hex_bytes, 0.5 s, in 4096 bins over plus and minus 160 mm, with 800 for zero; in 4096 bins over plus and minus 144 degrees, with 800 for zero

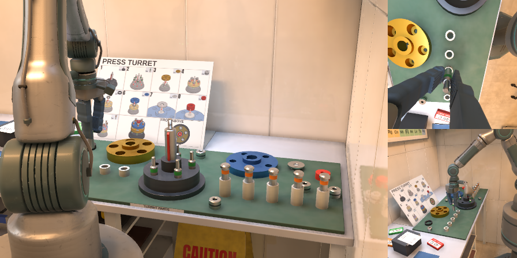R -296 424 1162, -1 100 1, -49 0 -87, 18. Base. Camera 556, 0 34 94, 100 1 0

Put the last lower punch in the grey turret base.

D606F37F87FB8056E1E39800800800
